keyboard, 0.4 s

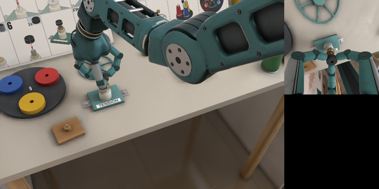R -94 571 564, 20 98 -8, 91 -22 -35, 26, tips 0 -21 136, 19 11 136, -18 10 137. Camera 648, 1 74 67, 100 -1 0

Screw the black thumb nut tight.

> d1 w2 q44 z8 thumb 0 -4 -1 index 4 3 0 middle -4 3 0
